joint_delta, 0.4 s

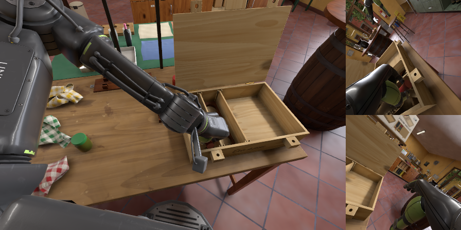R joints -29 63 58 124 77 -62 5, 404 -443 227, 41 4 -91, 90 11 41, 96, tips 15 -12 123, 21 106 124, 4 106 125, -13 107 122, -28 104 102. L joints 111 16 -116 127 52 -45 61, 340 -59 96, 17 6 -98, -37 93 -1, 8, tips 15 -31 124, 15 -64 125, 7 -45 63, -10 -43 56, -22 -41 51. Torso joints 363. Base. Head 10 52. Camera 94 10 525, 61 11 -79, 17 -98 0

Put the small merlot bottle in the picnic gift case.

Rt500500500i500500500r500500500 L497500498498498500499492t503468486i507532484m500500500r500500500l500500500
